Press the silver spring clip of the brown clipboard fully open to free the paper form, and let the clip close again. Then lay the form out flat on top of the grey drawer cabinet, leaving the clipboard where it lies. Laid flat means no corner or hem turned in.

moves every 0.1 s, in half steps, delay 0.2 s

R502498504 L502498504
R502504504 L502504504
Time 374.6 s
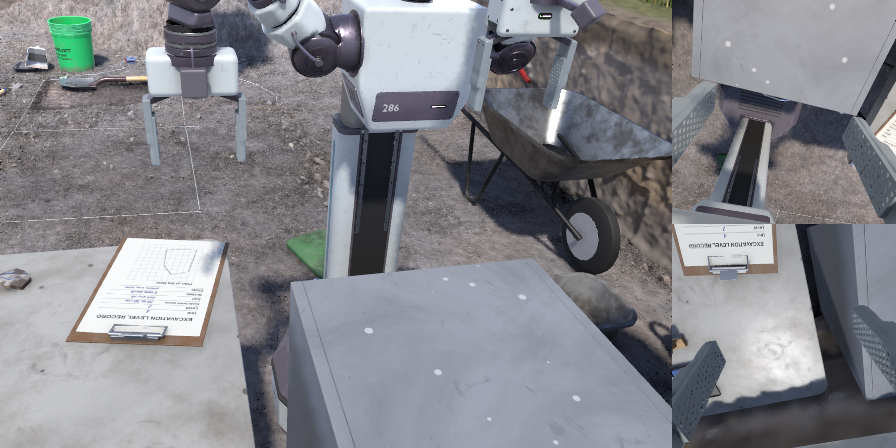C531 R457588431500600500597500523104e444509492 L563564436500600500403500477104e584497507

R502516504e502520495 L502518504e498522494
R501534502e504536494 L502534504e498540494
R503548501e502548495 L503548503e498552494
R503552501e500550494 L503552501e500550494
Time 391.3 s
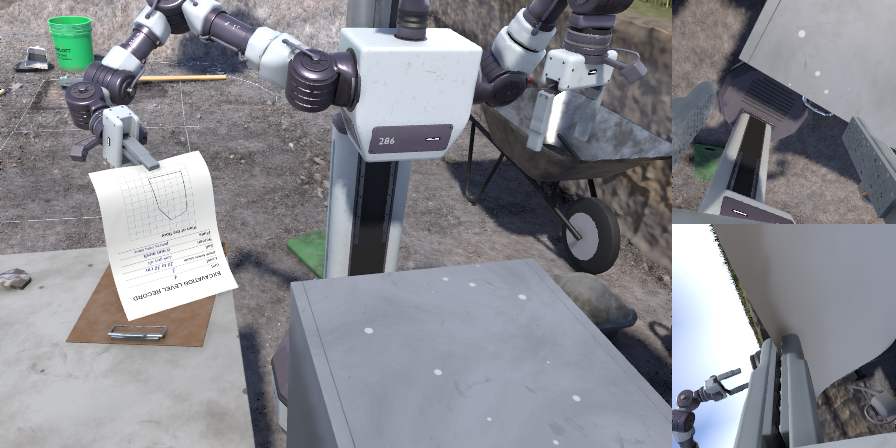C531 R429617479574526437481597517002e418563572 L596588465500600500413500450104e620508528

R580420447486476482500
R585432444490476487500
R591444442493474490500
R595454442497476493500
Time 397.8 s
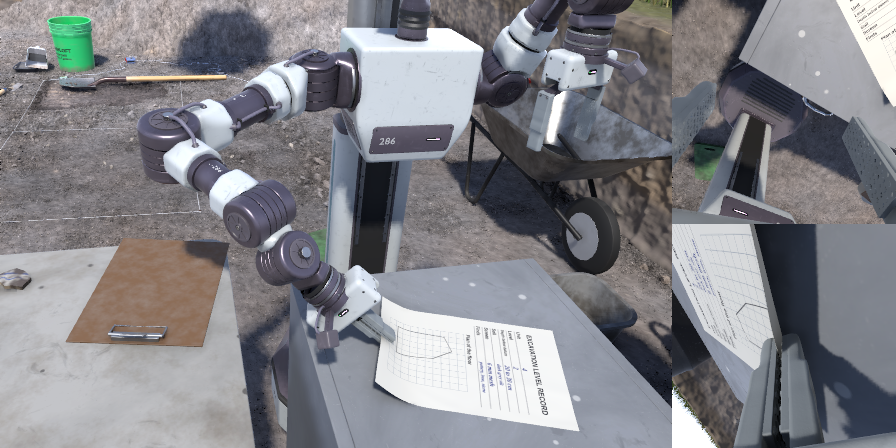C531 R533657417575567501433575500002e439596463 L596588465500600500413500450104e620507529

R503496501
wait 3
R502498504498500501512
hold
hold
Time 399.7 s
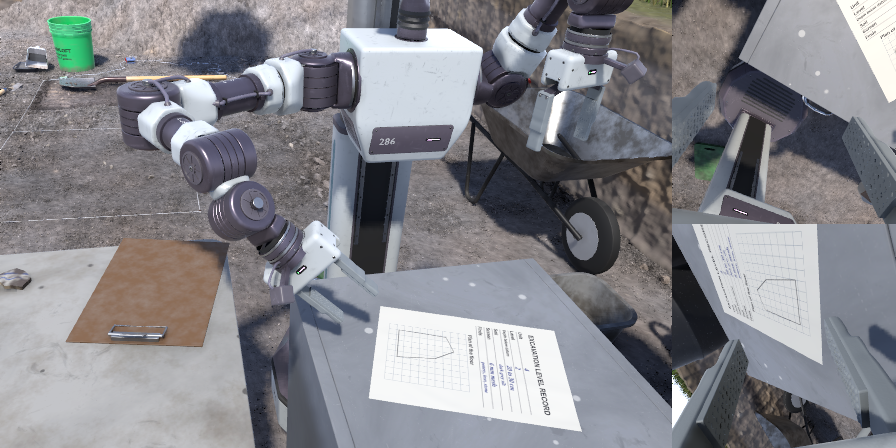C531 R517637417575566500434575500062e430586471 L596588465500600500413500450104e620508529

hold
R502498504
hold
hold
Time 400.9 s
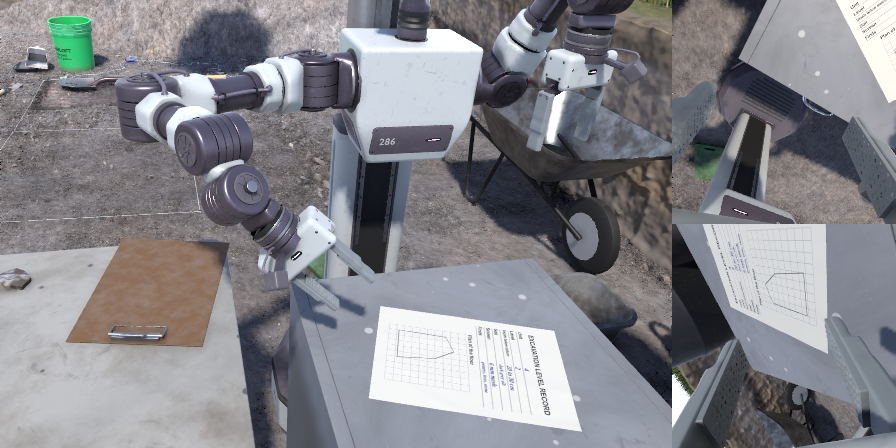C531 R515633417575566500434575500062e429584472 L596588465500600500413500450104e620508529

hold
hold
hold
hold
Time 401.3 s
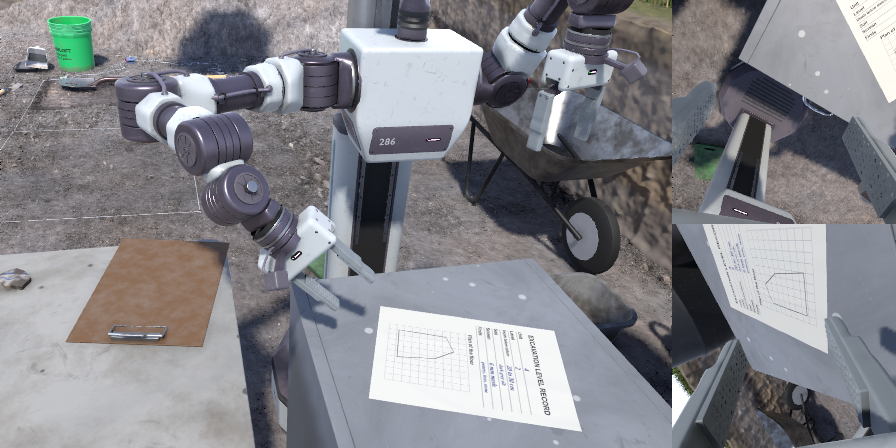C531 R515633417575566500434575500062e429584472 L596588465500600500413500450104e620508529

done
